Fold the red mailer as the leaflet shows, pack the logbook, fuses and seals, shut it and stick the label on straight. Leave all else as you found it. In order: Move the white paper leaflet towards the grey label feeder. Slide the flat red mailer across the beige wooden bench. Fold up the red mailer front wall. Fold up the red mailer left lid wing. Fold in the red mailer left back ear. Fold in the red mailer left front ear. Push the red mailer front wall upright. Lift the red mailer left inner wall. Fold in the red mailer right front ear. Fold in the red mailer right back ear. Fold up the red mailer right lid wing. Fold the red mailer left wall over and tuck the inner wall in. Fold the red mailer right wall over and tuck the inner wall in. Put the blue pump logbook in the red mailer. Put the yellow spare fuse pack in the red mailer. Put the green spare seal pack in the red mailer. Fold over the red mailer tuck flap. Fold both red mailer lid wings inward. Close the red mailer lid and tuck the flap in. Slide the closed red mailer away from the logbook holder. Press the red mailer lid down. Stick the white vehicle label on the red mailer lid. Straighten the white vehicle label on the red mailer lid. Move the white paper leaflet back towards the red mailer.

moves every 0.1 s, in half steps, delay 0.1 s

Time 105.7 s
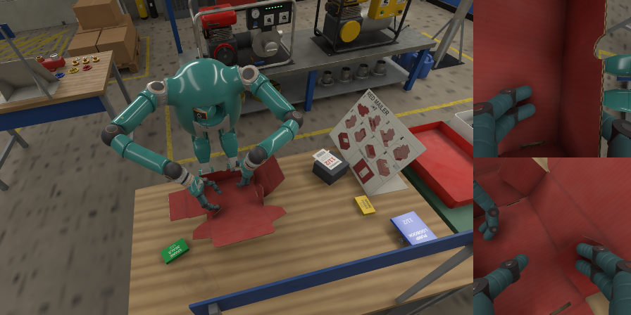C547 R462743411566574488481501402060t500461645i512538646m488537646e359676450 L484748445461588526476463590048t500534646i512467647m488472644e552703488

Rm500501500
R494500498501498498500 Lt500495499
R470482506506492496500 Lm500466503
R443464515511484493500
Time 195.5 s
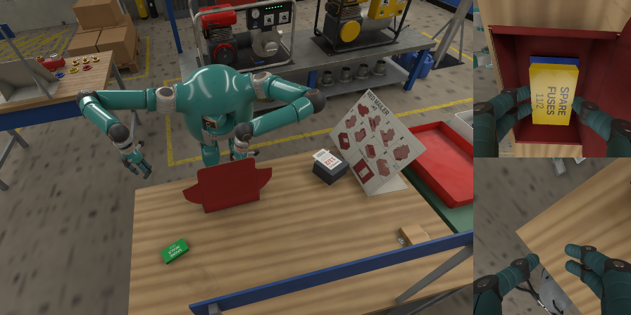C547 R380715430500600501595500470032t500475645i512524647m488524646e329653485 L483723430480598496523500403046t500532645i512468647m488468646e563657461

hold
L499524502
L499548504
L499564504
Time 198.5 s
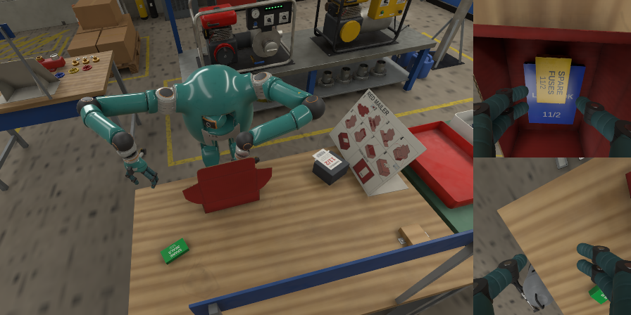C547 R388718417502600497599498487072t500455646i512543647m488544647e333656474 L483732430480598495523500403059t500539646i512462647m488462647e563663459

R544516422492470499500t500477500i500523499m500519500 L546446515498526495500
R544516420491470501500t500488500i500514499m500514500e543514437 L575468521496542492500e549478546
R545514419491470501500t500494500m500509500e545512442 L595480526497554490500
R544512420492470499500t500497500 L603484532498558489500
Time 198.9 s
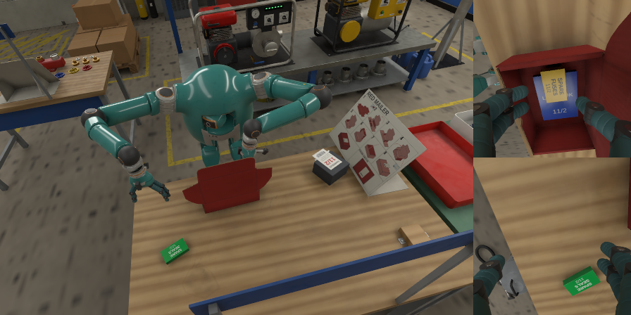C547 R398722399503600492599498510122t500430646i512570647m488568647e341660459 L495721434483599497499497400059t500539646i512462647m488462647e570656466

R544516422492470499500 L603486532498560489500
R542514420490470498500t500500499 L604484530495560490500
R542516420492470499500 L604486530496560488500
R544516422492470499500 L603486532496560488500
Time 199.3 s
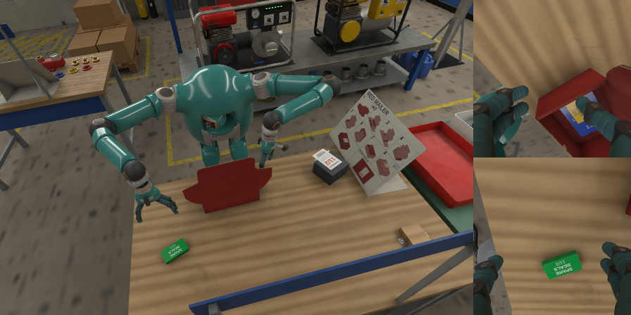C547 R408726380507599487594498535125t500428645i512571647m488570647e355666445 L520718442491600501452496413059t500539646i512462647m488462647e586655485

R544516422492470499500e563516457 L602486531498560489500e539490580
R542516420492470499500 L603484532498560489500e536488588
R540514425492472499500 L597484527497556490500
R526510454494482500500 L560492518498536493500
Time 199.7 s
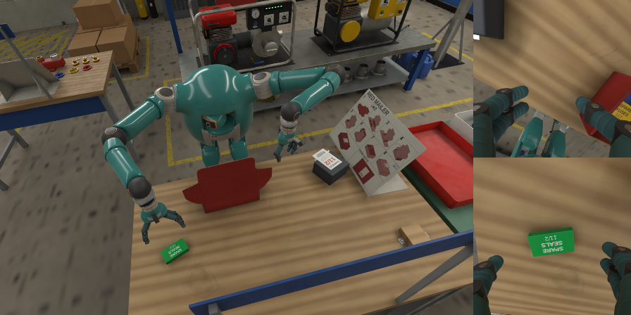C547 R417729365511598485585499553125t500428645i512571647m488570647e366669438 L540715448498600501422499437059t500539646i512462647m488462647e592654499

L521498506
hold
hold
R502528494t500504500i500496500m500497499
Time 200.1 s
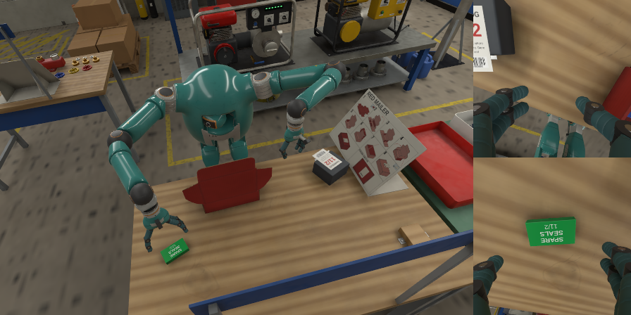C547 R419730361512598483582500557125t500428645i512571647m488570647e372670435 L545714449500600500416500446060t500539646i512462647m488462647e594654506

R504556489500498500500m500496499
R503570491t500502501i500499500m500499500
R501564492t500508502i500495501m500496501
R500558496t500502501i500498501m500497501
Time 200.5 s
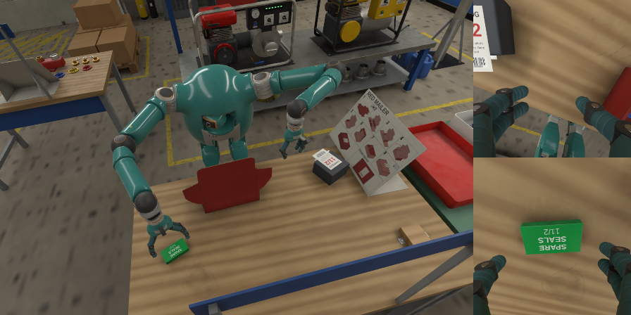C547 R420741359512598484581500558118t500432646i512567647m488568647e374676434 L545714449500600500416500446060t500539646i512462647m488462647e594654505

R499550497t500505501i500494501m500494501
R500542500t500497499i500502499m500501499
R500528500i500502499
R500514500i500503499
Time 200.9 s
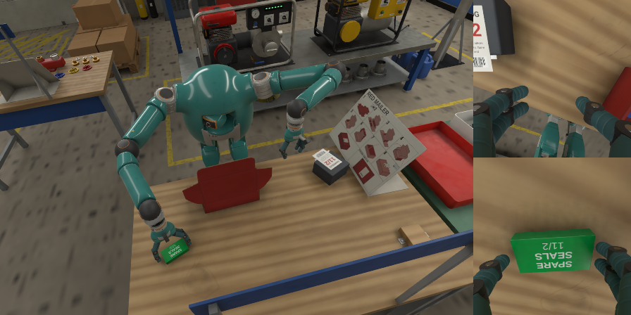C547 R419751359512598484581500558112t500435646i512564647m488564647e375681433 L545714449500600500416500446060t500539646i512462647m488462647e594654505

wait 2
Rt500505500i500496500m500495500
Rt500506500i500495500
Ri500495500m500495500
R500500500i500495500m500495500
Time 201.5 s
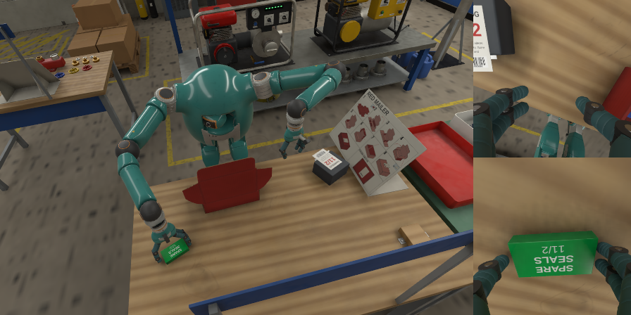C547 R420752359512598483581500558105t500439646i512561647m488561646e375682433 L545714449500600500416500446060t500539646i512462647m488462647e594654505

Rt500501500i500495500m500494500
Rt500502500i500495500m500494500
Rt500503500i500495500m500494500
Rt500503500i500495500m500494500
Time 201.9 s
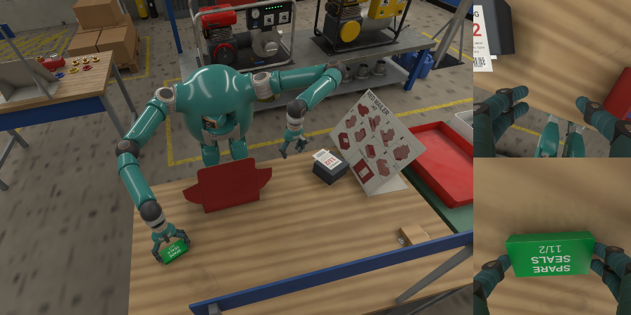C547 R420752359512598483581500558099t500440646i512556647m488556646e375682433 L545714449500600500416500446060t500539646i512462647m488462647e594654505

Rt500499500i500499500m500499500
Rt500505501i500497501m500496501
Rt500511501i500493501m500492501
Rt500516501i500489501m500488501
hold
Rt500515500i500488500m500487500
Rt500515501
hold
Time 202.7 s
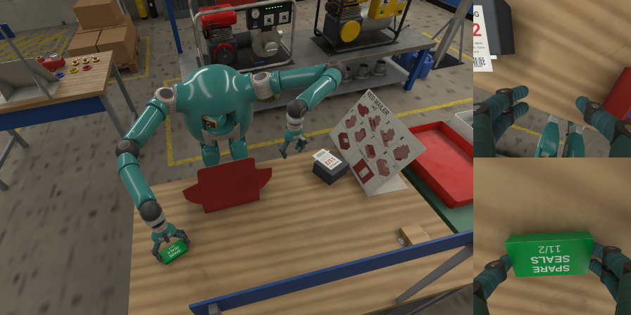C547 R419752359512598483581500558094t500442646i512553647m488553646e375682433 L545714449500600500416500446060t500539646i512462647m488462647e594654505

hold
R500470500e496478500
R499440504e490462503
R491418514500494500500
R479418528500488500500
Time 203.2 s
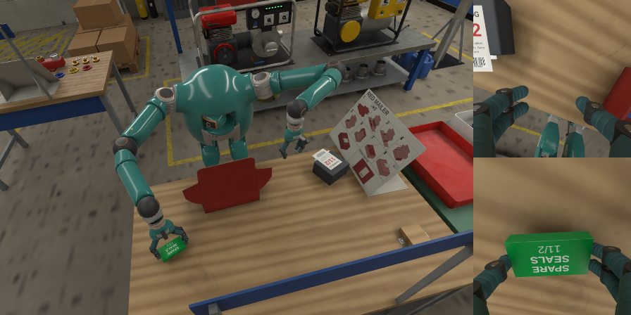C547 R419744360512598483581500558094t500442646i512553647m488553646e374678434 L545714449500600500416500446060t500539646i512462647m488462647e594654505

R459432549501478503500
R450446567503470503500
R455458581503466503500
R473466590501464503500e431472549
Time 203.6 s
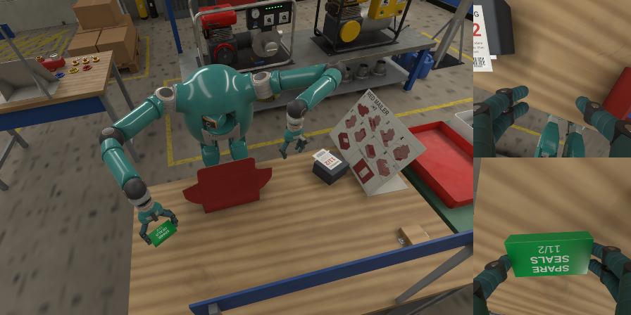C547 R411730371513598486570501572094t500442646i512553647m488552646e362671440 L545714449500600500416500446060t500539646i512462647m488462647e594653505

R504478593502464501500e448472543
R529490594502464501500
R545496591502466501500
R552502590504468501500
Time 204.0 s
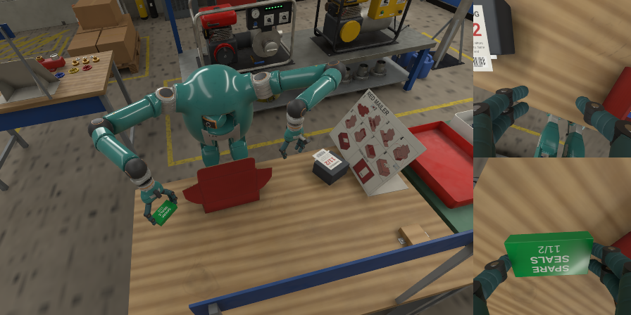C547 R412726391516598490548501588094t500442646i512553647m488552646e350665449 L545714449500600500416500446060t500539646i512462647m488462647e594654505

R555502587502468501500
R555502587503468499500
R555502588503468499500
R557502589502468501500
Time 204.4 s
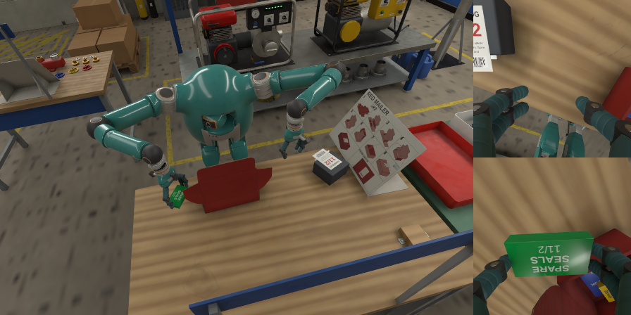C547 R424726411518598495526500597094t500442646i512553647m488552646e348665451 L545714449500600500416500446060t500539646i512462647m488462647e594654505

R562500580502466501500e522498480
R572500569503464499500e537498469
R588500545501464498500e560504454
R598500517501464498500
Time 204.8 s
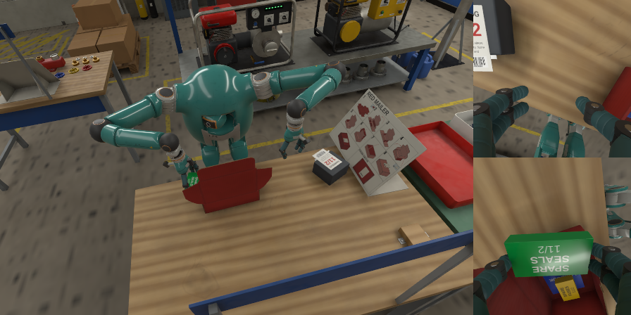C547 R438726428518598500501499600094t500442646i512553647m488552646e353665447 L545714449500600500416500446060t500539646i512462647m488462647e594654505

R602500495501466498500
R595500484501470496500
R562500487501482498500
hold
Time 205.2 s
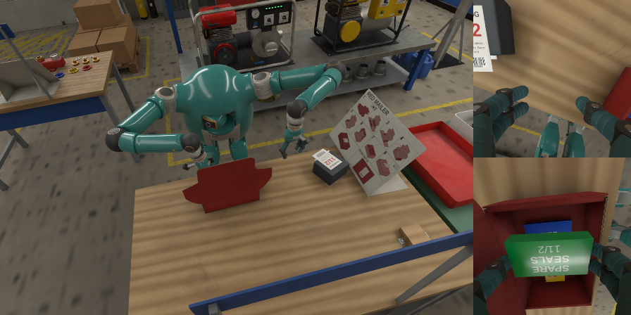C547 R459726427520598506477499597094t500442646i512553647m488552646e371668435 L545714449500600500416500446060t500539646i512462647m488462647e594654505

hold
R497498501499500497500
R500500500
hold
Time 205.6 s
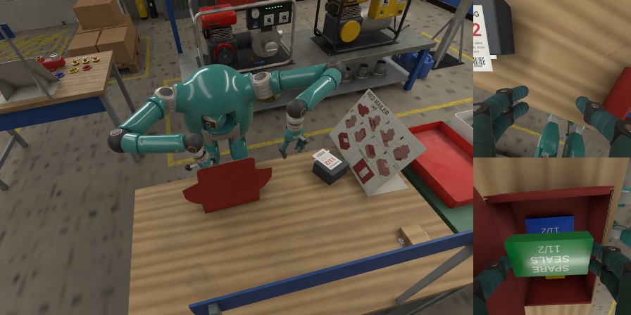C547 R460726427520598505476500597094t500442646i512553647m488552646e373669434 L545714449500600500416500446060t500539646i512462647m488462647e594654505

hold
hold
R500524500
R500550500
R501566498e503526497
